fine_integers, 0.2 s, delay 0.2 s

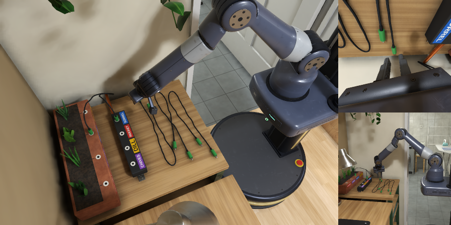R 600 -219 57, 8 -52 -85, 95 29 -8, 23. Base. Camera 740 435 906, -21 -52 -83, -92 39 0
59969,-21909,5741,15893,21851,-5399,2349,0,0,0

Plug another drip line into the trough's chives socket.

60008,-21942,5063,17862,20557,-4621,2349,-10,15,0
